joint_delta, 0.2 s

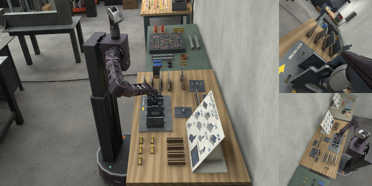R joints 82 70 -121 130 88 -22 -45, 314 -127 107, 12 13 -98, 1 99 13, 0, tips 10 33 104, 21 43 105, 5 46 106, -8 33 51, -17 32 46. Torso joints 771. Base. Camera 691 -1696 1246, -24 80 -56, 97 24 -7

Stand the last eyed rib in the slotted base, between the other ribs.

R499500500499499501499500t510541470i492477486m498479486r500500500l501500500 B500500500
